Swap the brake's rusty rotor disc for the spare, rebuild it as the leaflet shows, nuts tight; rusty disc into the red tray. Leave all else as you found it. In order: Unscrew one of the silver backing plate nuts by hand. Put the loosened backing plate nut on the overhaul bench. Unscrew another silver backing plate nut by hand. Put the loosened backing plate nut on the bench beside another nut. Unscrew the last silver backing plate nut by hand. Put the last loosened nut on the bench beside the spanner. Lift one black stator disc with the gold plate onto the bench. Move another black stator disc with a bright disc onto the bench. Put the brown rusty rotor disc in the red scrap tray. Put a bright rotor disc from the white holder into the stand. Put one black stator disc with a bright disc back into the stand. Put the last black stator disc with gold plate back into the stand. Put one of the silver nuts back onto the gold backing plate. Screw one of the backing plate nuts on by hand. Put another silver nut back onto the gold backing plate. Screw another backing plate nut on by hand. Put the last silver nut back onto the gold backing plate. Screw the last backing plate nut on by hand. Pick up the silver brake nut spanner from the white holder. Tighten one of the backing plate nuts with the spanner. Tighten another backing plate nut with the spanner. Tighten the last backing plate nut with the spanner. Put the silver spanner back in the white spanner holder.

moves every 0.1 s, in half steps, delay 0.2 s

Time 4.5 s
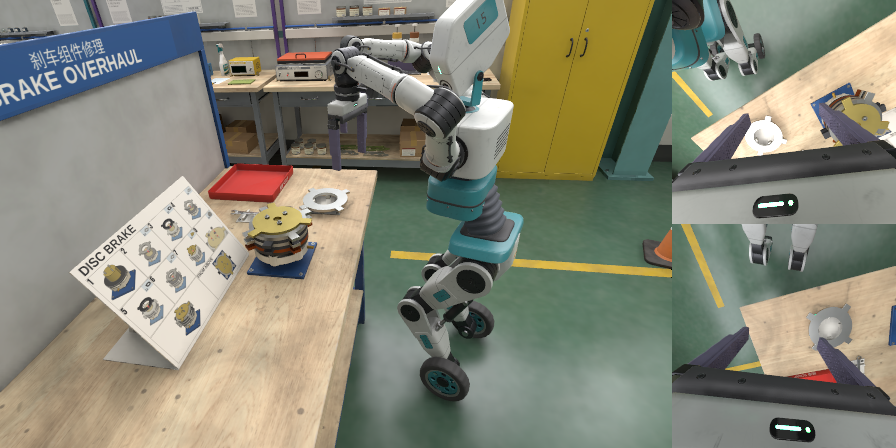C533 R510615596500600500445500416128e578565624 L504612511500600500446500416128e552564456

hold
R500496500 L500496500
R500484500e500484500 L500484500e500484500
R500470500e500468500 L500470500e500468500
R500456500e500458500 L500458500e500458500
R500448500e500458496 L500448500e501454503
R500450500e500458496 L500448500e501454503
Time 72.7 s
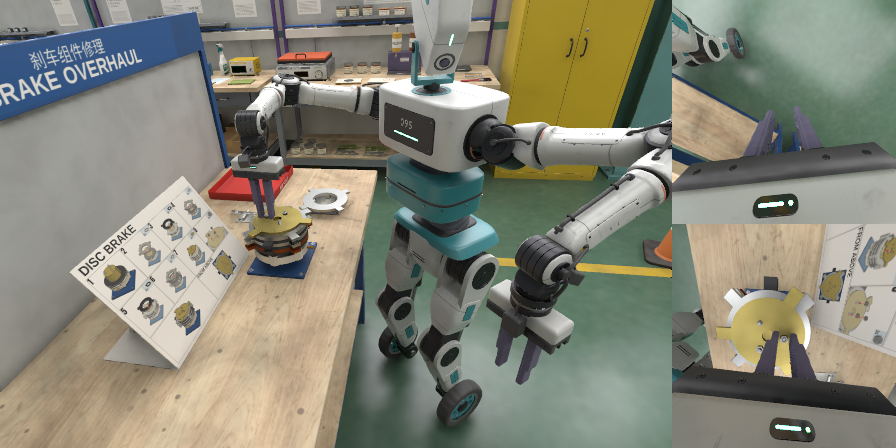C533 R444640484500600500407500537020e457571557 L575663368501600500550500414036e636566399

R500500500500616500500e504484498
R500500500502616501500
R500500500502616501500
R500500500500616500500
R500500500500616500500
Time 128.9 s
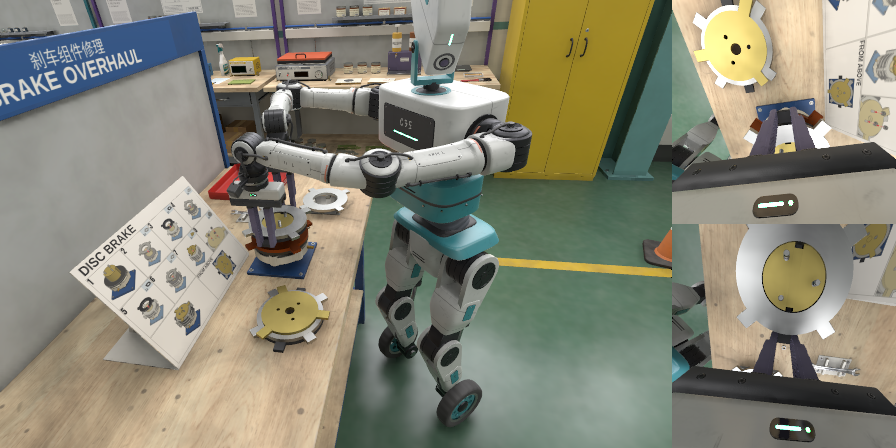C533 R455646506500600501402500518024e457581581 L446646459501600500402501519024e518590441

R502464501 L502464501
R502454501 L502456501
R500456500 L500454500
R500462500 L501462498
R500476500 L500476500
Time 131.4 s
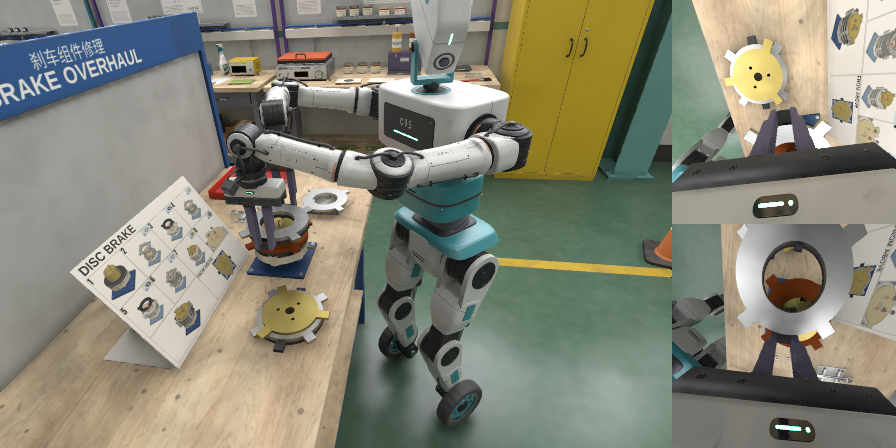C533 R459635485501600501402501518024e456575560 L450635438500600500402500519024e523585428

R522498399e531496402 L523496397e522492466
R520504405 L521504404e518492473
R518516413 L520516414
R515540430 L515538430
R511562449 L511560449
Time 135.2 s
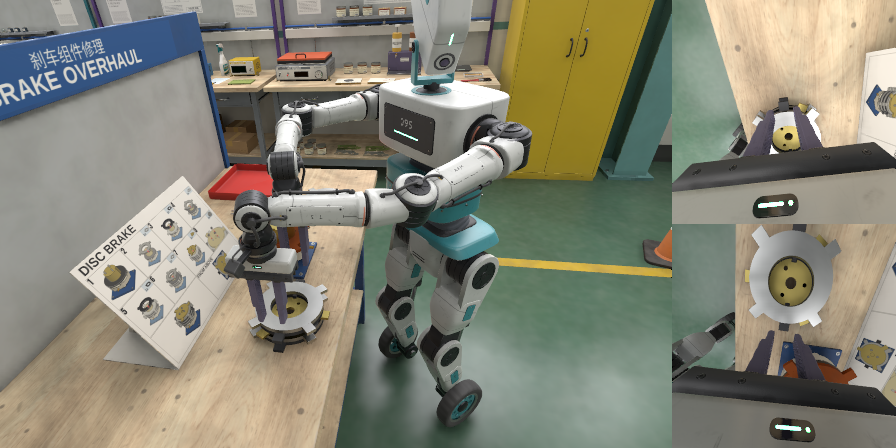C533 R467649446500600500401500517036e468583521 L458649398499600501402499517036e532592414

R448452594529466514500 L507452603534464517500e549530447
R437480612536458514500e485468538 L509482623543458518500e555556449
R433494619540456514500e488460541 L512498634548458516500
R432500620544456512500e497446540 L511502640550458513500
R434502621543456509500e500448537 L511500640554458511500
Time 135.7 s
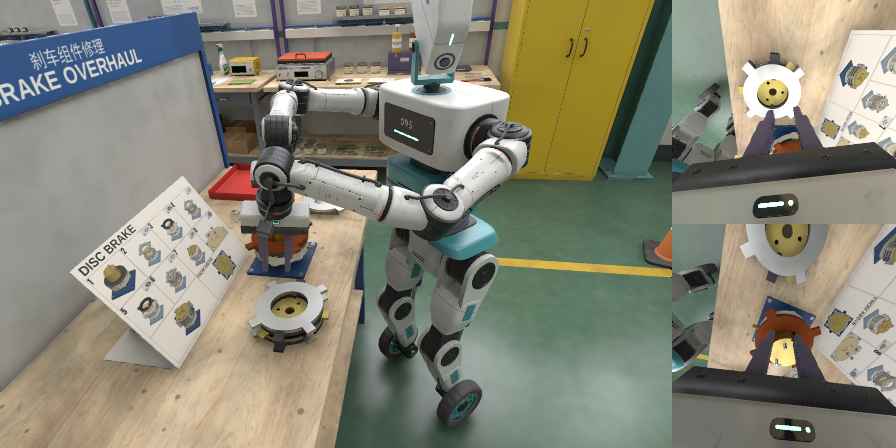C533 R455633469486597520402489487036e466570529 L460633422483596524402486487036e540593404

R435500615544460505500e495468536 L511500633556462507500
R441504605542466504500e496480528 L509506623554466503500
R456530581533474503500e499490513 L506528601543474502500
R472556553523482500500e496512500 L504554572532484500500
R486572524513492501500 L501574538519492499500
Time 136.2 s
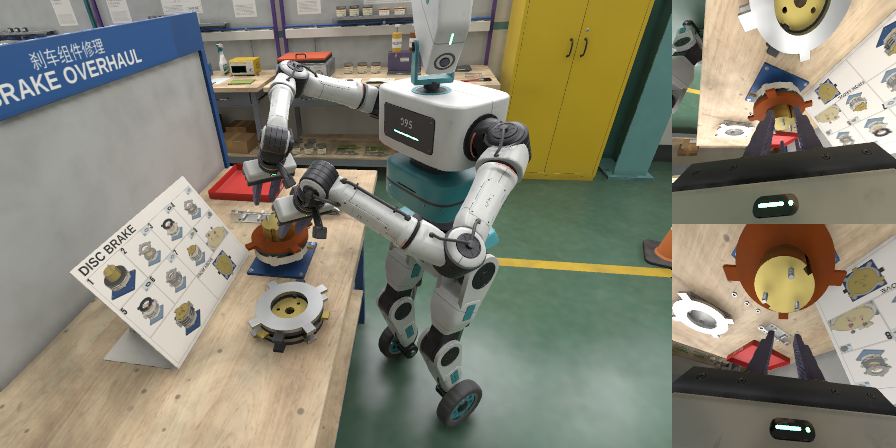C533 R439634499468582547414496449036e464560539 L463634457462575554414494449036e552615401

R497578505 L498578515
R502564497500500500500 L498564503
R502540497500500500464 L500540504500500500464
R502518497 L499518502
L500506500
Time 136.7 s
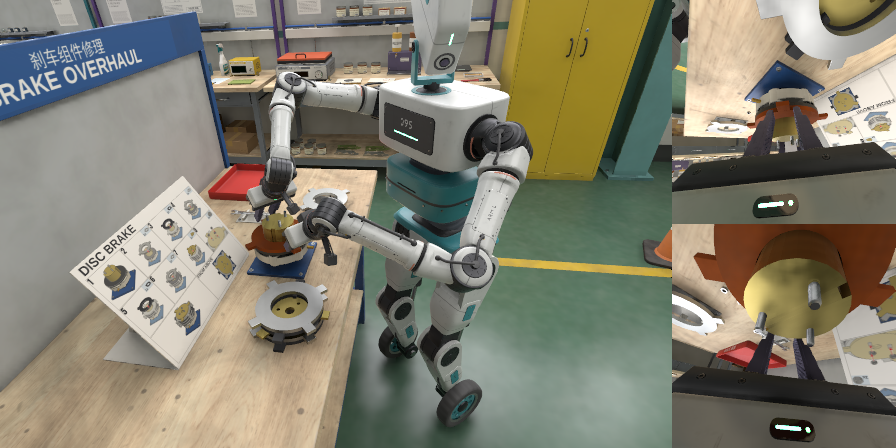C533 R436652504465578552417501444036e463567537 L463651464459569560417501444036e560629404

hold
hold
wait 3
R500486500 L502486501
R500472500 L500472500
R500456500 L500456500
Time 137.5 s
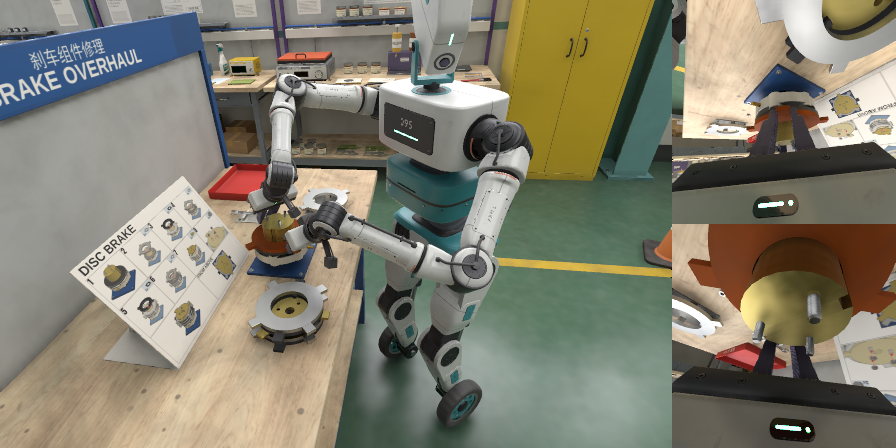C533 R437653504465578552417500444024e463568536 L463653464459569560418501443024e560630405

R500448500 L502448501
R500444500 L502444501
R503442499 L502444501
R501444498 L500446500
R501448498 L500450500
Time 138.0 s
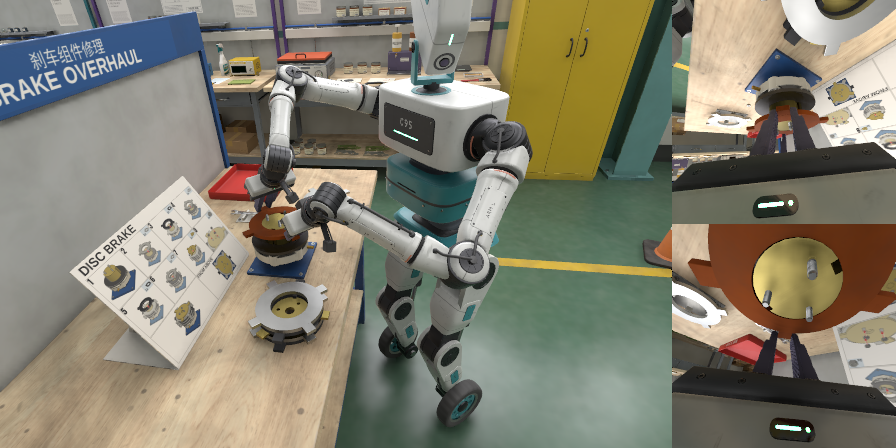C533 R436641504465578552417500444024e464563539 L463641464459569560418501443024e557625403

R500460500 L502460501
R500472500 L502472501
R500484500 L500486500
L500494500
hold
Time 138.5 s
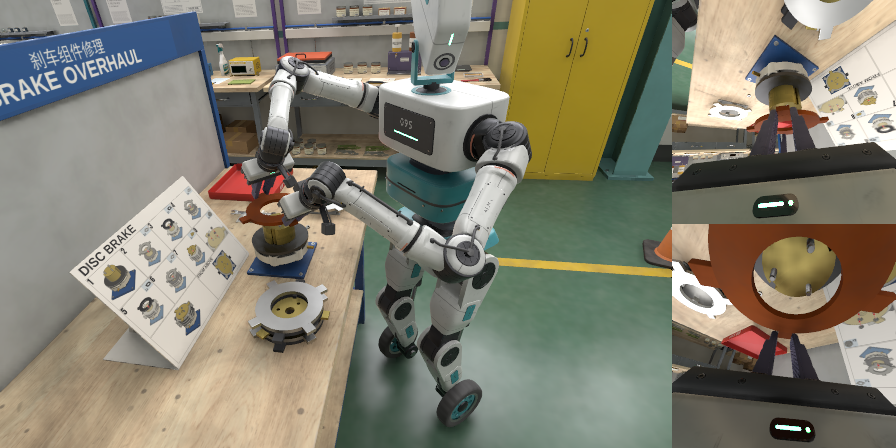C533 R436631504465578552417500444024e465557540 L463630464459569560418501443024e554620402

hold
B500500497
B500500487
B500500473
R501498503 L501498503499502502500 B500500460
L500498504 B500500448
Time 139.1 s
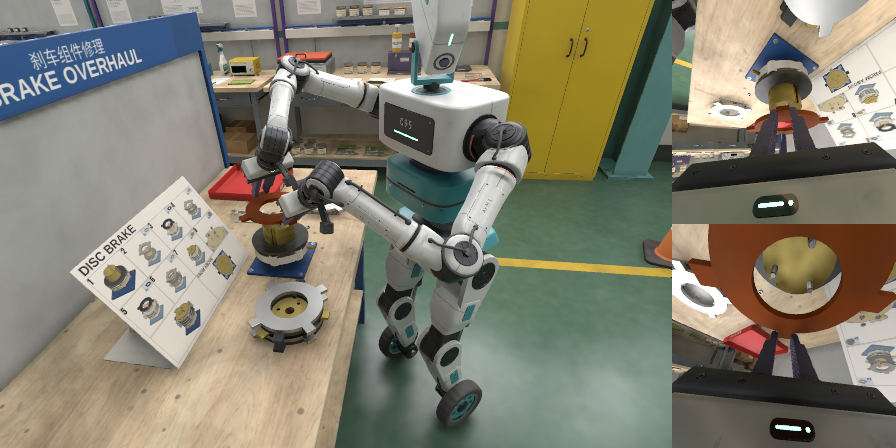C533 R436631506466578553417500445024e466557542 L463630466460569561417501445024e552620403

R501496503 B500500439
B500500432
R502498501 B500500427
L502498501 B500500425
B500500427
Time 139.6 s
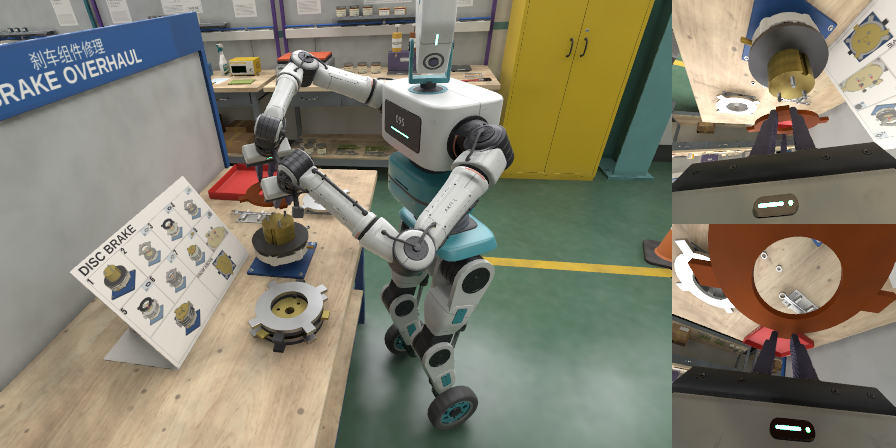C533 R437631538479578559406500466024e475557570 L453630493475569568406500466024e523620413

B500500432
B500500438
B500500447
B500500459
R500496496 B500500472
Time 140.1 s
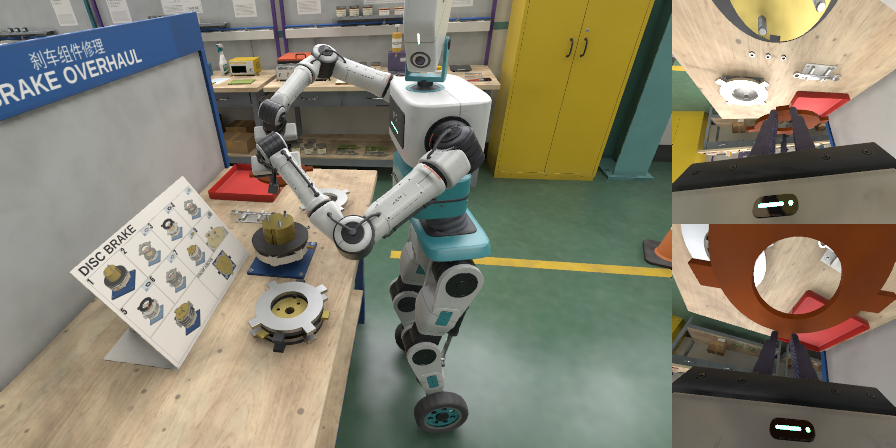C533 R446631570493578562401500489024e488557589 L451630523492569572401500489024e501620426

L500498496 B500500486
L500498496
R500496496
hold
R501498498498500499500
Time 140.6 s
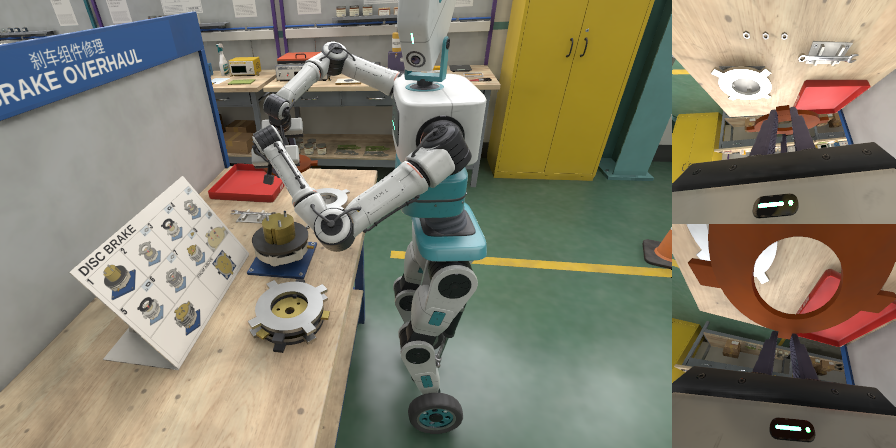C533 R451631581499578563400500498024e495557597 L452630534499569573400500498024e493620433

hold
hold
R500498500 L500498500
R490498510500498500500 L494498510500498500500
R478498522500496500500 L487500522502496501500
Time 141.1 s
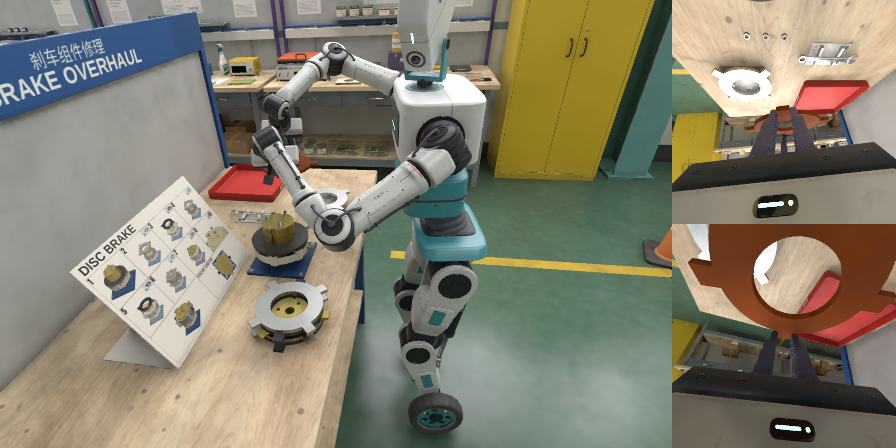C533 R451631581499578563400500498024e495557596 L452630533499569572400500498024e494620432

R464500539500492500500 L477500540502492501500
R449500552500490500500 L469500554500490500500
R437502565500488500500 L458500568499488502500
R426502575500484500500 L452502579502484501500
R421502581502484501500 L448502585502484501500
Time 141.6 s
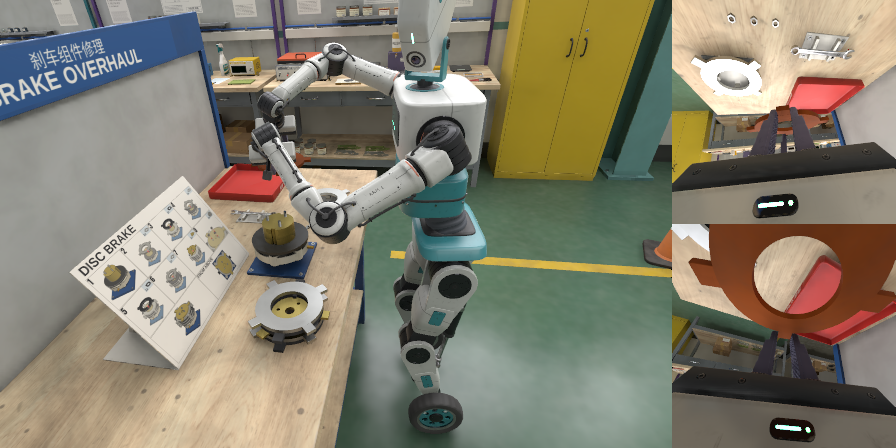C533 R441631591495578562400500491024e495558600 L445631543494569572400500491024e491619439

R419502580502484501500 L447502587502484501500
R419502580502484501500 L447500587501482503500
R420502578501482503500 L447500587501482503500
R421500577501484503500 L448500585502484501500
R426500572502484501500 L451500580502484501500
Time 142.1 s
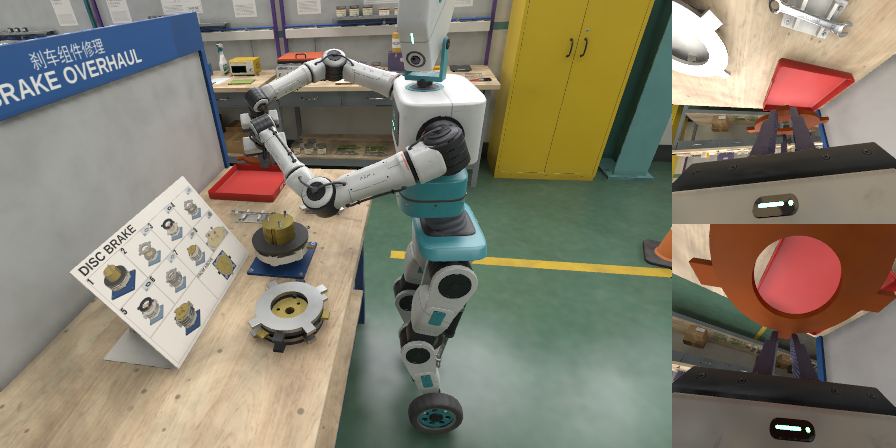C533 R420633613485578560403501475024e495564606 L431633567482569570403500475024e486614461

R435500560502486501500 L458500568502486501500
R449500549502490501500 L468498555501488503500
R465498533502492501500 L476496537501492503500
R479496520 L486496524502496501500
R489496507503498502500 L492496509502498501500
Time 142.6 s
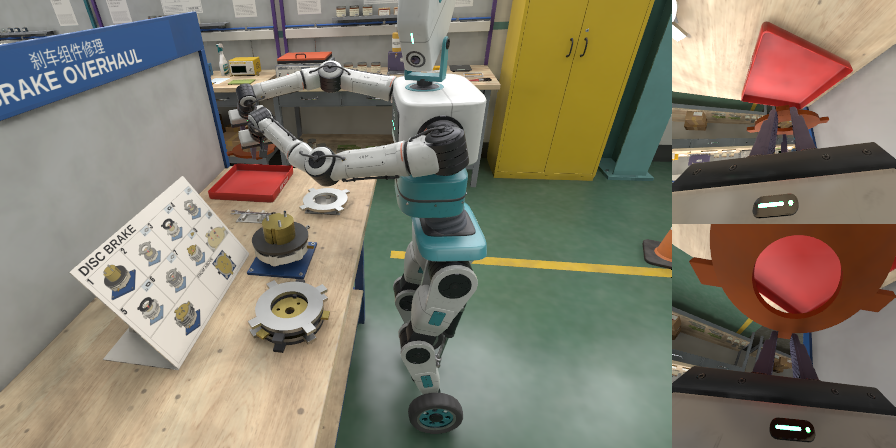C533 R403634630478579557407501463024e492572604 L420634586473569567407500463024e487604484

hold
hold
hold
hold
R503506499e502504501 L500504500e499504497
R503520499e502518501 L500518500e499518497
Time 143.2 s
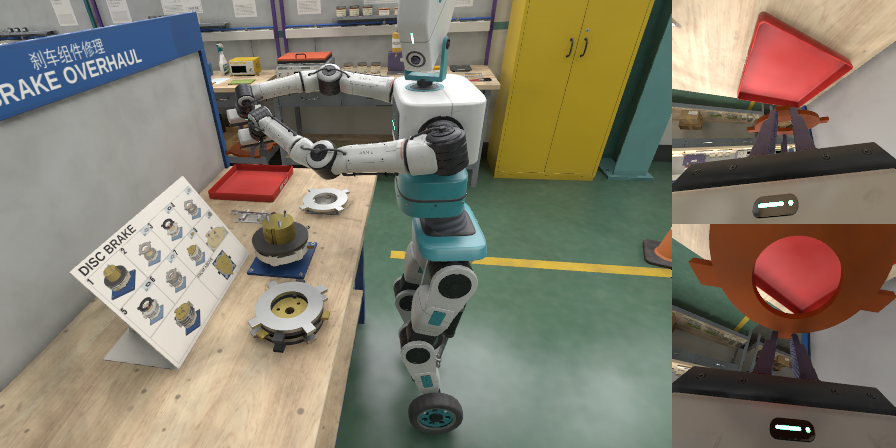C533 R401634632476578558408500461024e491575602 L419634588472569567408500462024e488601489

R501534498500500500500e500534500 L500532500e499536497
R498544499e500542500 L500542500e501546498
R500544500e500540500 L500544500e501544498
R501536498e502534501 L502536501e499540497
R501532498e502534501 L501532498e499538497
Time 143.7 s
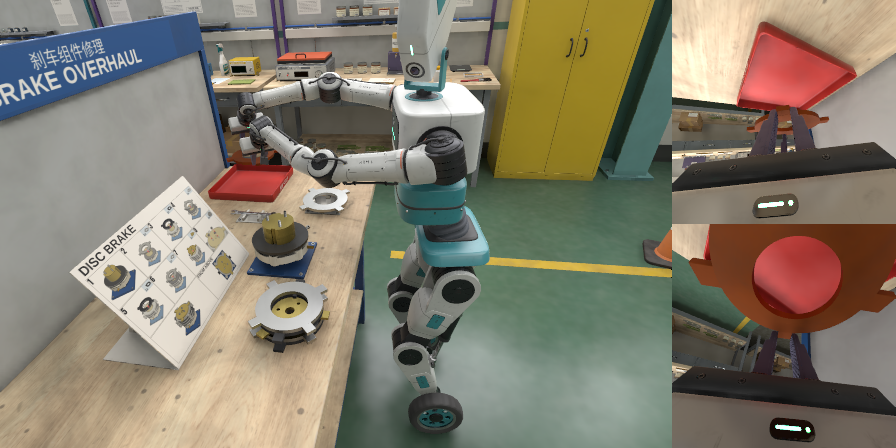C533 R400644632476578558408500461024e491583602 L419644588472569567408500462024e489610489

R501526498e500530500 L501526498e499534497
R503526499e500528500 L500526500e499532497
R500530500e502534501 L502530501e499536497
R501532498e500534500 L501530498e499536497
R501528498e500530500 L500528500e499532497
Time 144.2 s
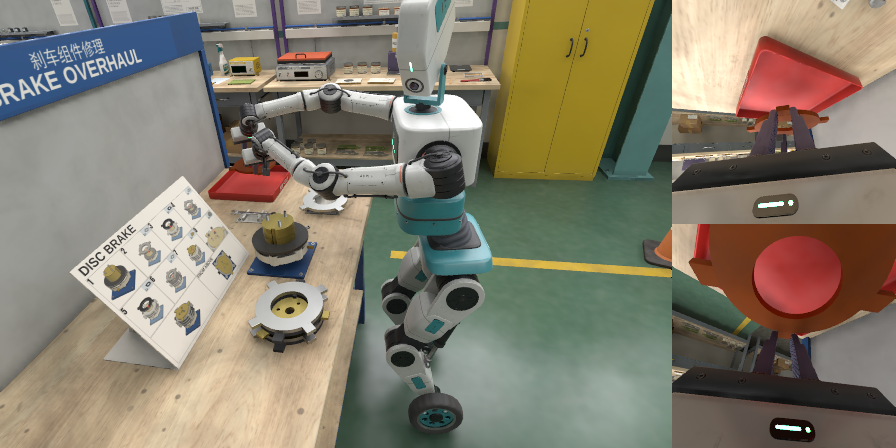C533 R401652632476578558408500462024e491590602 L419652588472569567408500462024e488617489

R500526500e500530500 L500526500e498532499
R501528498e500530500 L500528500e499534497
R501522498e502528501 L502522501e497532498
Re502518501 Le497520498
R501496498
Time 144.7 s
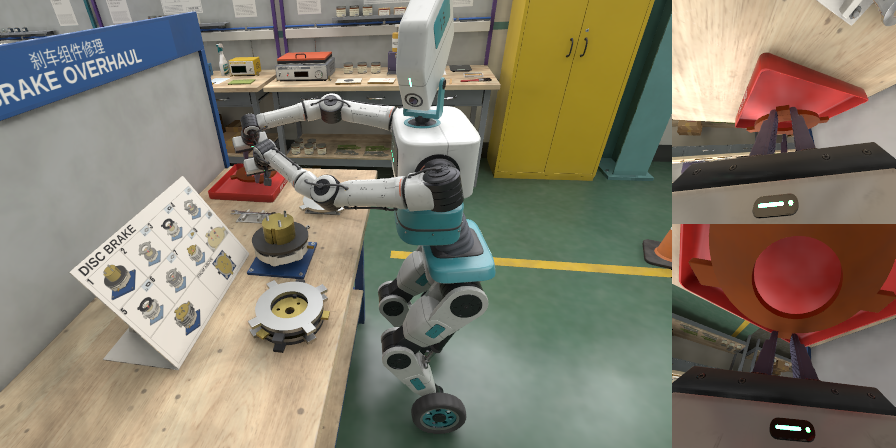C533 R401661632476578558408500462024e491600602 L419661588472569567408500462024e489626489

hold
hold
hold
R503508499 L500508500
R502520501 L500520500
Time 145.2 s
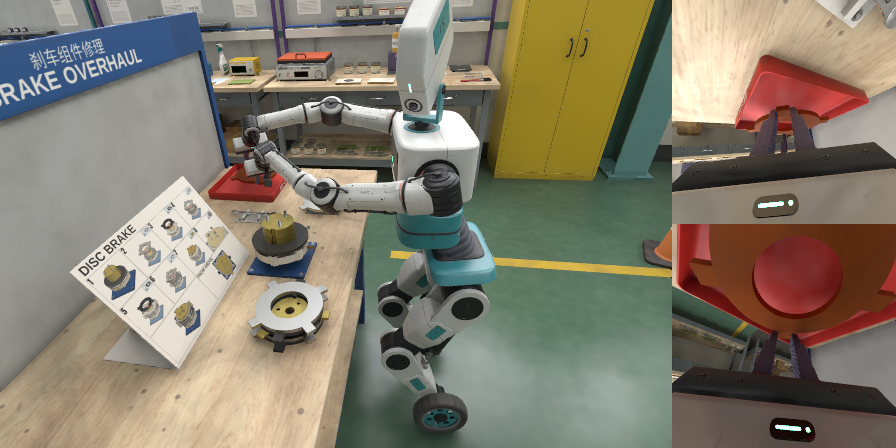C533 R400662632476578558408500461024e491602602 L419661588472569567408500462024e488628489

R502534501500502500500 L500534500
R502538501 L500538500
R502534501 L500534500
R503526499 L501526498
R501518498 L500518500
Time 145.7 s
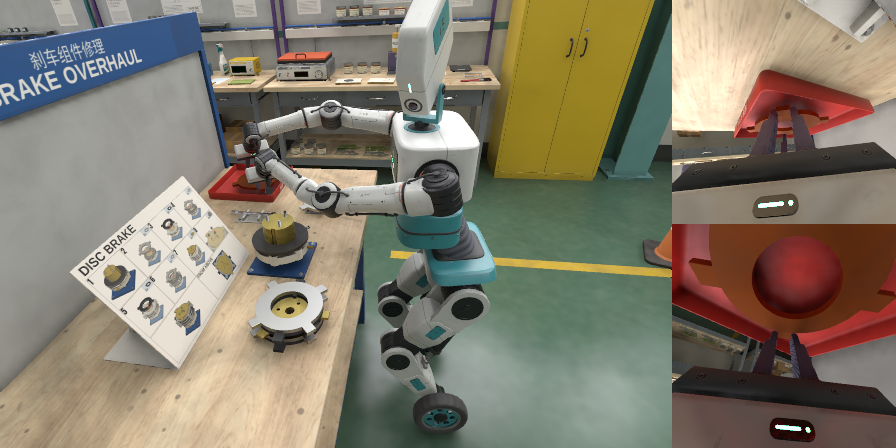C533 R401670633477578558408500462024e491605602 L419669588473569567407500462024e489632489

R501514498 L501514498
hold
Le495496497
L500502500
hold
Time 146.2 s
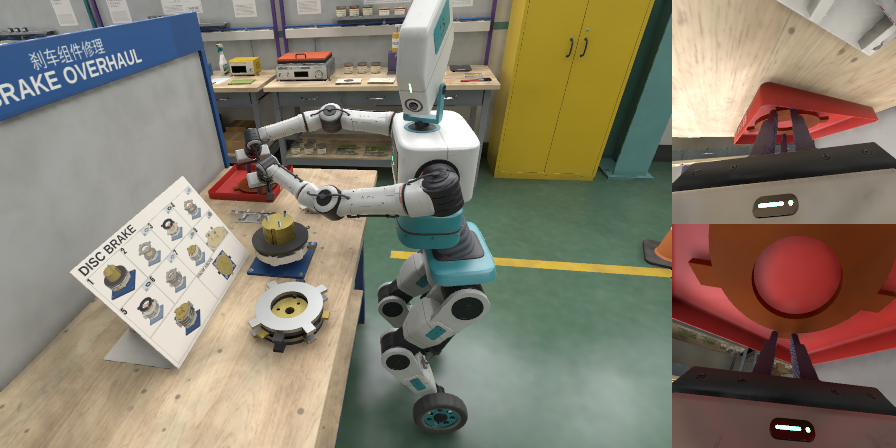C533 R401674633477578558408500462024e490608601 L419673588472569567408500462024e490634489

R500498500 L500498500
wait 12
R500500500500500500510 L500500500500500500510
R500500500500500500507 L500500500500500500507
hold
hold
hold
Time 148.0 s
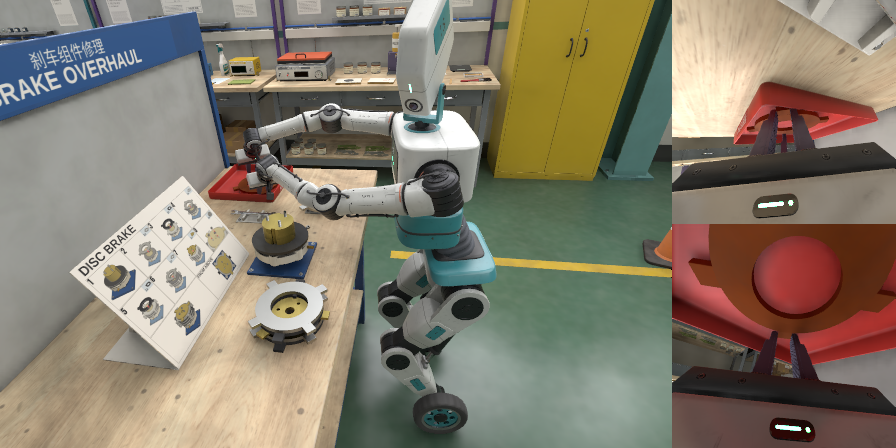C533 R401674633477578558408500462024e490608601 L419673588472569567408500462025e489633489

hold
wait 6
R500496500 L500498500
R500486500e502486501 L500488500e501484503
R500472500e501470503 L498472499e501468503
R502458501e500458500 L500458500e501456503
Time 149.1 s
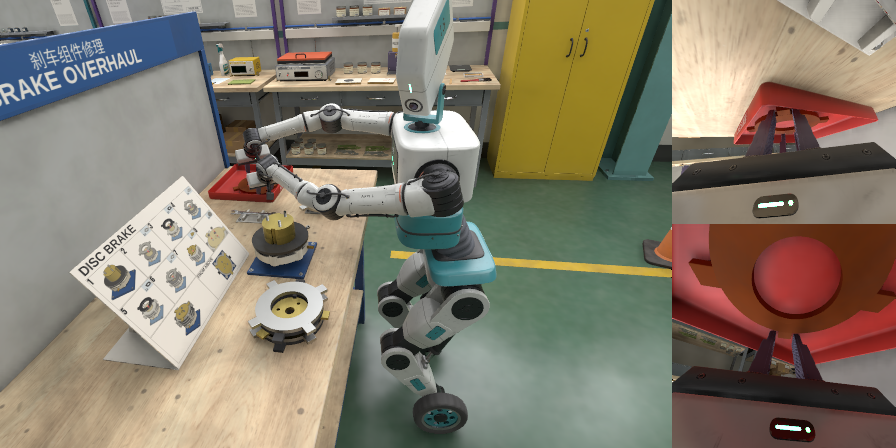C533 R401673633477578558408500462031e490608601 L419673588472569567408500462031e489633489

R502450501e500450500 L502450501e499452502
R500442500e502446501 L502440501e497446501
R500442500e500448500 L500442500e497448501
R500450500e500452500 L498452499e499452502
R500456500e500456500 L500456500e500454500
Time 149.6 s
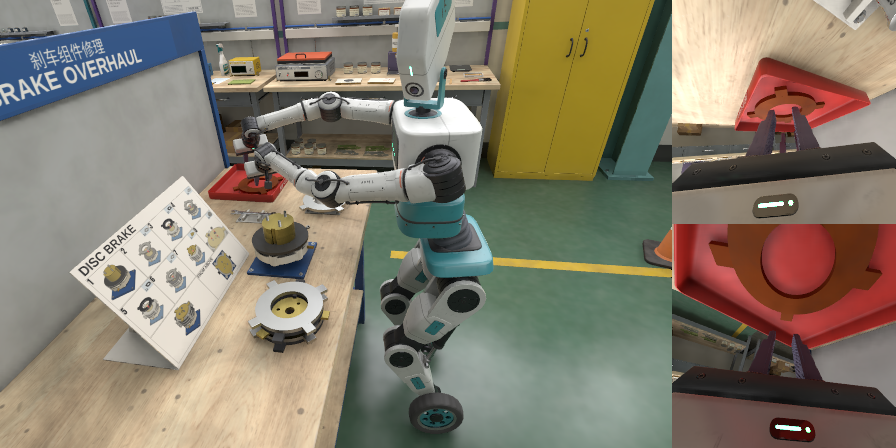C533 R401660632476578558408500462031e490594602 L419659588472569567408500462031e489619489

R500460500e500456500 L500458500e500456500
R500460500e500456500 L500458500e500456500
R500466500e498460499 L500466500e501458503
R501480498e498474499 L500478500e501474503
R500494500 Le499490502
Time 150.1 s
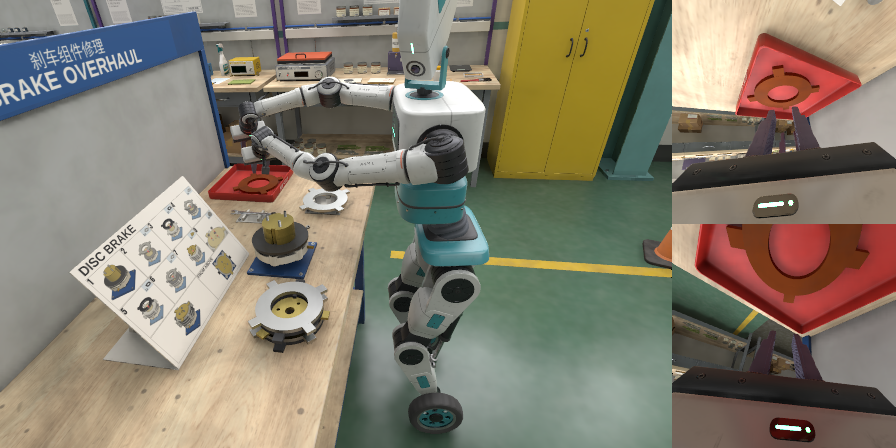C533 R401647633476578558408500462031e490582601 L419647588472569567408500462031e489607489

hold
hold
hold
hold
R517500487497498498500 L519502488495500497500
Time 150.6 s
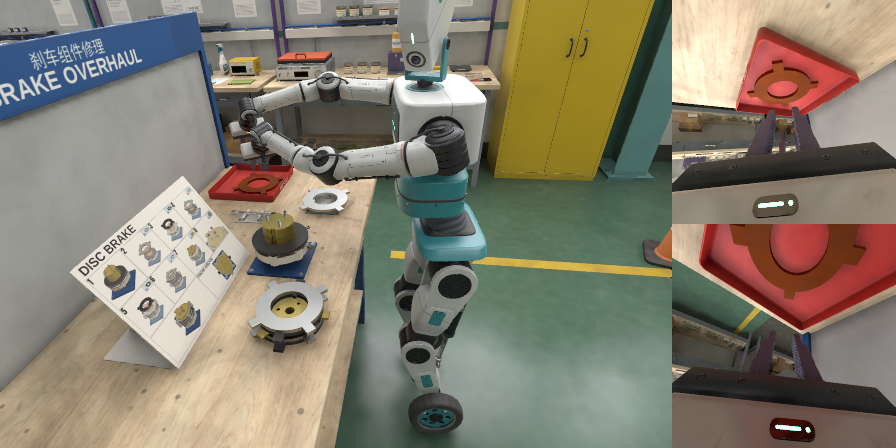C533 R401646633477578558408500462031e490581601 L419646588472569567408500462031e490606489

R537504473491498495500 L543506474489498491500
R564508454485496489500 L574512455480496486500
R584512435479494485503 L600514440475494483503
R598514427475492483500 L612516431471492483500
R601514425472492484500 L618518428467492481500
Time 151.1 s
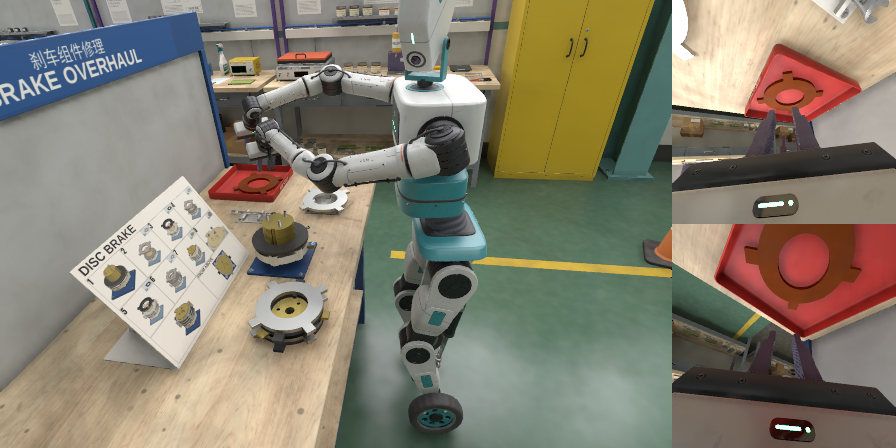C533 R408647627479582552408502460031e494575609 L428647583475575561408502460031e488609482

R602516423472492484500 L618516428468492479500e494500466
R605516422473492482504 L619516426468492479500
R604514420473492482500 L619514426467492481500
R603512421472492484500 L619514426465492480500
R602514423472492484500e532502537 L618512428467492481500e494484494
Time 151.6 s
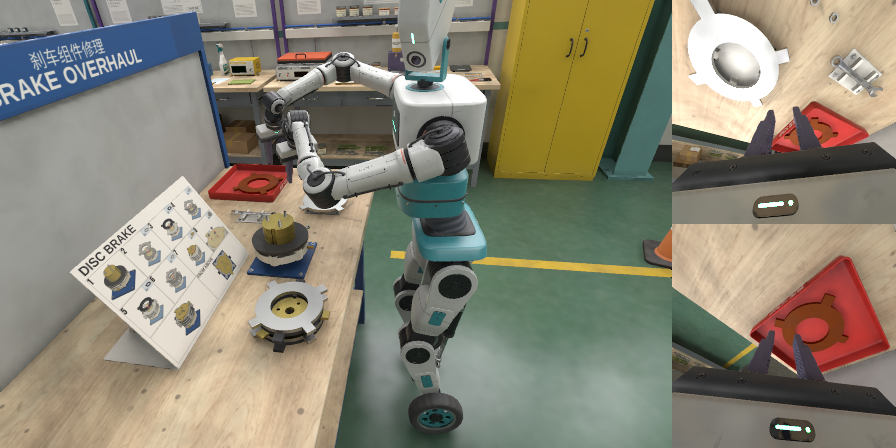C533 R435651606487595530412503452035e505569626 L458651563484592536412504452034e486612469

R600516424471492486500e530504531 L616512428467492481500e485454489
R589520431475492488500 L600516435470494485500e481438489
R572526444481494489500 L580524449475494488500e486444496
R543536465488496493500 L549534471484496491500e495474501
R519536483493498496500 L522538490492498493500e501502503
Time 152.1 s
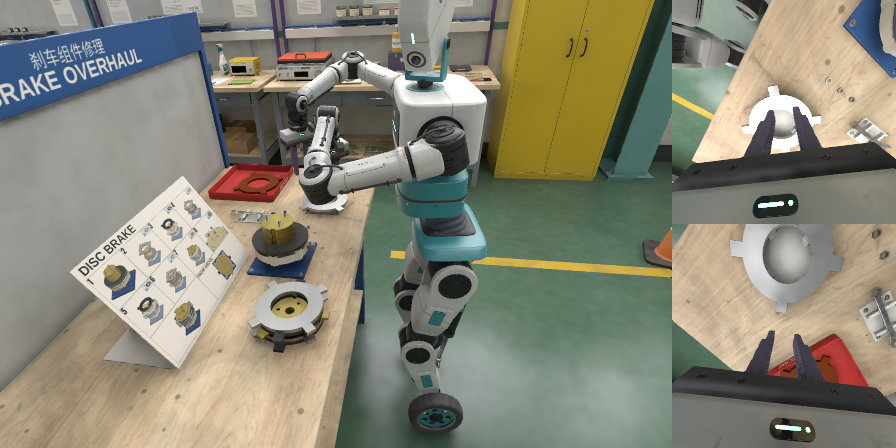C533 R461655585497600506417501444035e513570635 L488655544496600507417501445034e483605466

R506524494 L507526500
hold
hold
R500500500
hold
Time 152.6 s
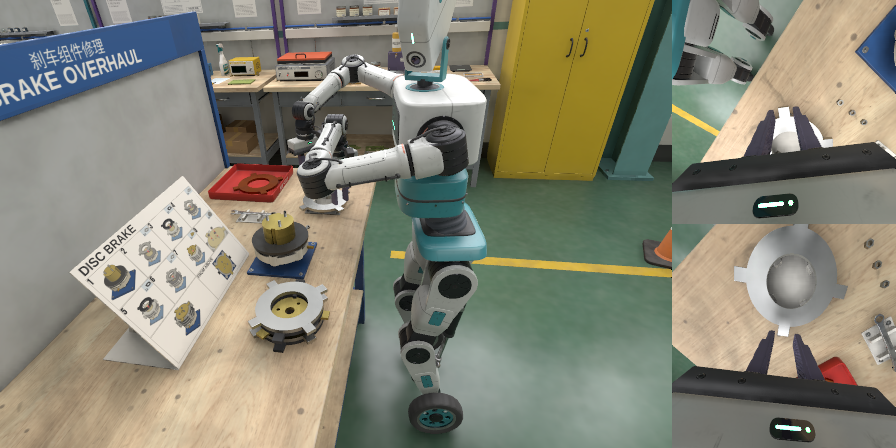C533 R467662580500600500418500443035e513573636 L495662540500600500418500443034e483603466

hold
R499500502
R497500501
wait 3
R502514501 L500514500
R502528504 L499528502500502500500
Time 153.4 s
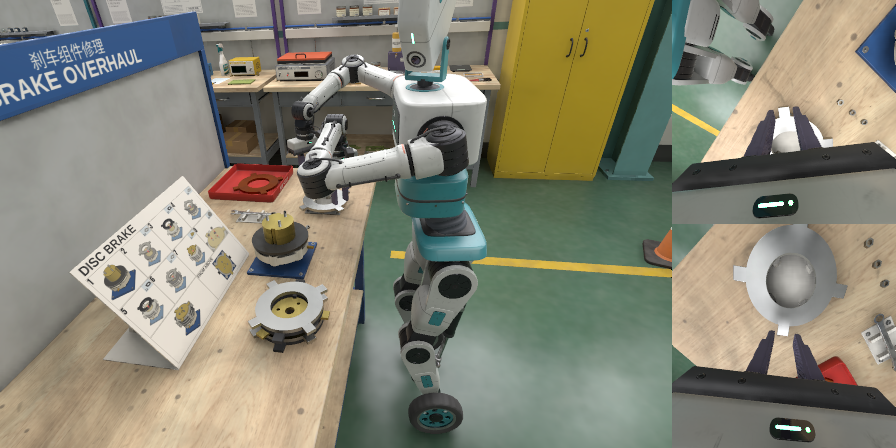C533 R467662580500600500418500443035e513573636 L495662540500600500418500443034e483603466

R503536502500502500500 L498534503
R502534501 L498532503
R501528498 L499528502
R501522498 L499522502
R501514498
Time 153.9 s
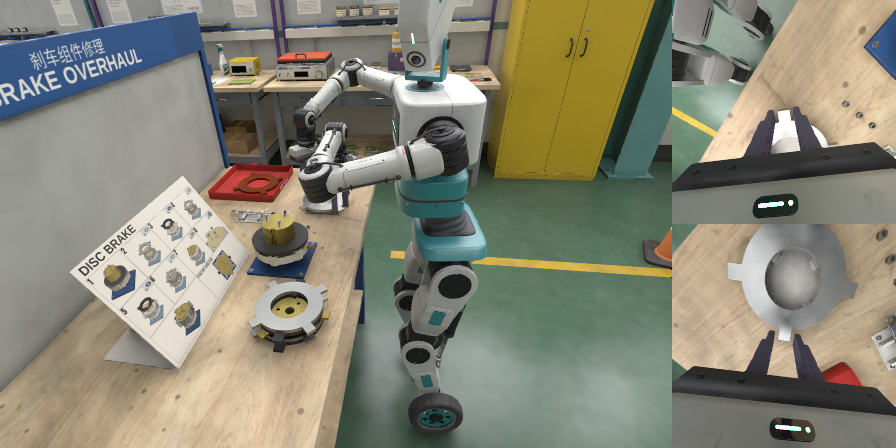C533 R467669581500600500417500444035e512576636 L495669540500600499417500444034e484607466

R500504500 L500504500
hold
R500498500500500500465 L500500500500500500466
hold
hold
hold
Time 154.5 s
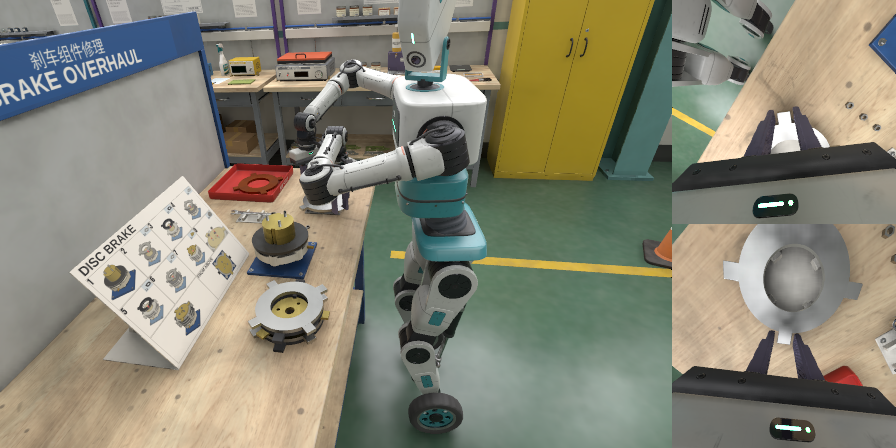C533 R468672580500600500417500444035e512578635 L495671541500600500417500444032e484608466

hold
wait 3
R500486500 L500486500
R500470500 L500470500
R500448500 L500448500
R500434500 L500432500
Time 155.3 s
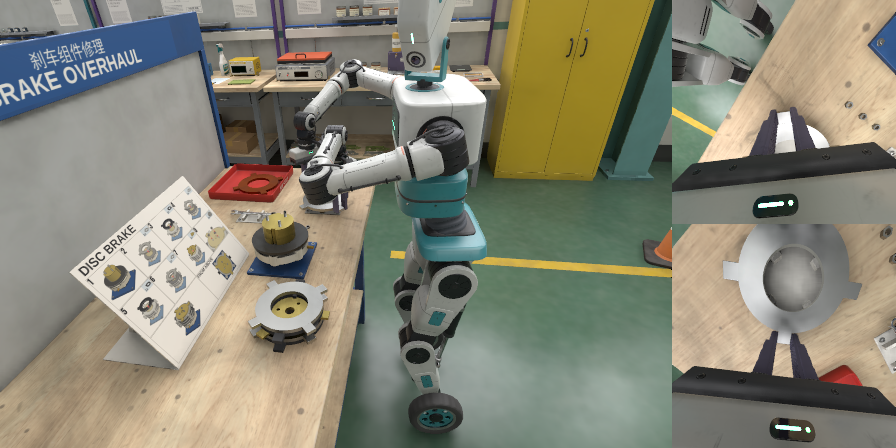C533 R467669580500600500417500444024e512577636 L494669541500600500417500444024e484607467

R500420500 L500420500e490452501
R500414500e513462501 L500414500e490430501
R500414500e513460501 L500412500502500501500e488422500
R500416500 L500416500e494420499
R500424500 L500424500e500430500
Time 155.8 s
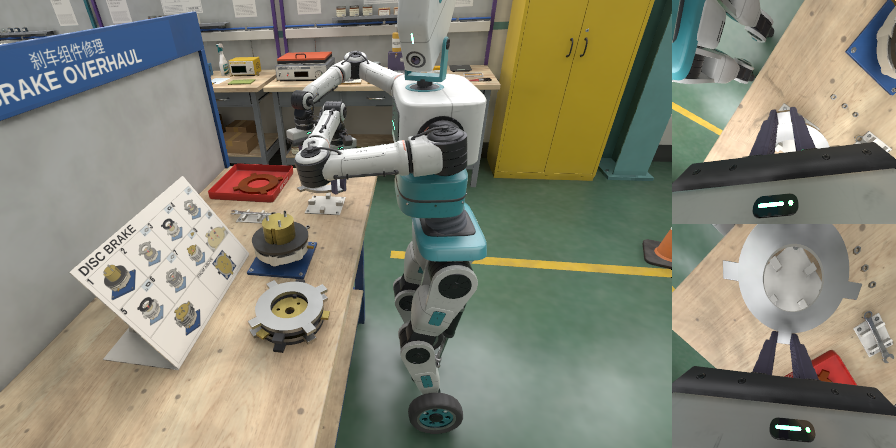C533 R467650580500600500417500444024e515570637 L494650541500600500417500444024e482596468

R500436500 L500434500e502440497
R500454500 L500452500e503454495
R500468500 L500468500e503466495
L500484500e502480497
R500496500 L500494500
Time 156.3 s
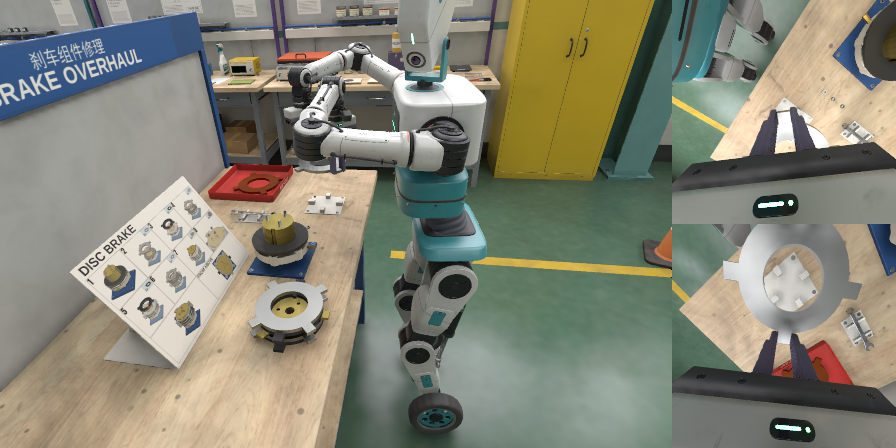C533 R467634580501600500417500444024e517563636 L495633541500600500417500444024e482579468

hold
hold
B500500501
B500500507
B500500520
B500500535
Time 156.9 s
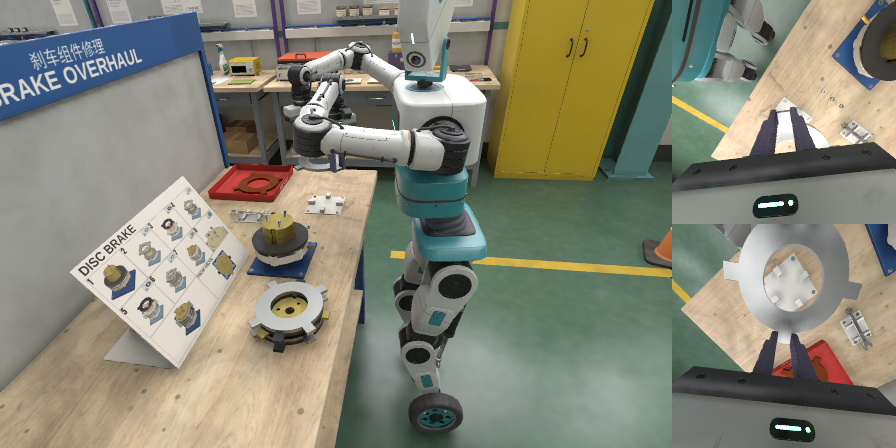C533 R467633580501600500417500444024e518562636 L495633540500600500417500444024e482576467

R499498497502498501500 B500500548
L499496497 B500500558
R499498497 L501496498502500501500 B500500566
L501496498 B500500571
R501498498 B500500573
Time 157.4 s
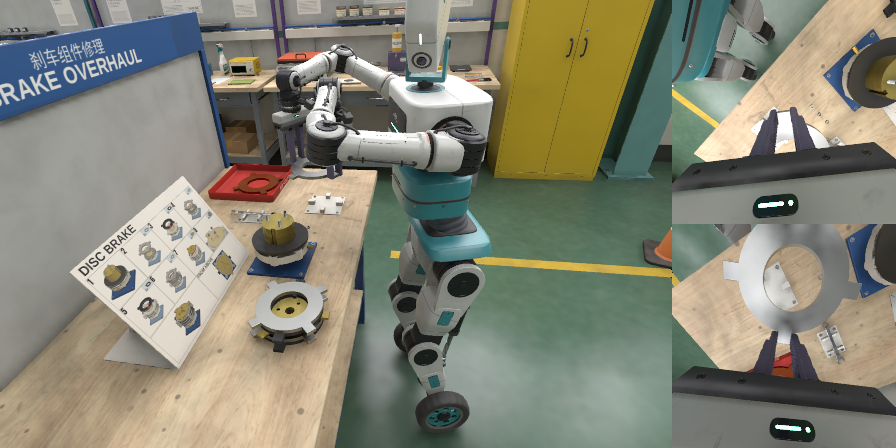C533 R458633562501600500428500431024e501562627 L492633527500600500428500431024e490577455

B500500572
B500500568
B500500561
B500500551
B500500540
